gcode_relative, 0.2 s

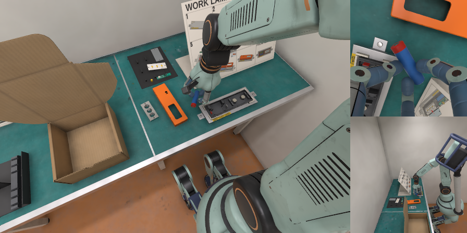R 327 -29 69, 5 7 -100, 98 -17 4, 19, tips 0 -17 146, 17 10 147, -14 7 145. Base. Head -25 63. Camera 63 184 547, 41 -19 -89, -42 -91 0

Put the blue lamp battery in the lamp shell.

G91 G1 X-18.6 Y-20.5 Z1.9 A-3.3 B3.3 C-14.2 S2.7
M100 (thumb) 0.0 1.6 -1.1
M100 (index) -2.7 -0.8 -1.4
M100 (middle) 1.7 -1.4 -0.8
